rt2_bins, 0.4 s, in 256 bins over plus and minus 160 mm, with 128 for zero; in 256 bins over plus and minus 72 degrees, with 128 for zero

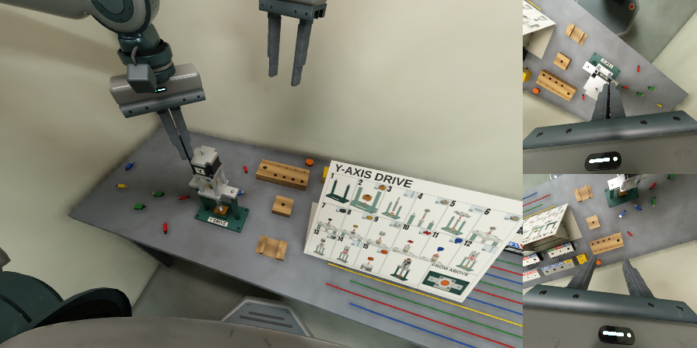R 625 32 1187, -1 0 -100, 57 82 0, 60. L 415 224 1100, 0 0 -100, -57 82 0, 3. Base. Head 9 50. Camera 132 13 1397, 63 10 -77, 15 -99 0

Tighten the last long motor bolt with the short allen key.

0 128 128 128 128 128 128 135 128 130 128 128 128 41 254 128 128 128 128 128
